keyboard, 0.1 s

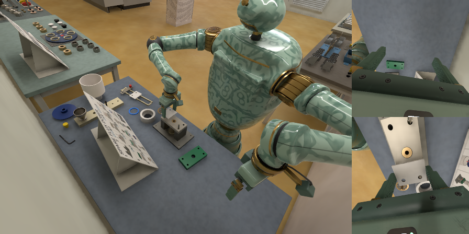R 11 654 653, 0 100 0, -70 0 -71, 69. L 231 464 190, 0 100 -1, -86 0 -51, 110. Base. Camera 792, 5 73 69, 100 -7 0

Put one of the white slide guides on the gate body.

R> f1 x10
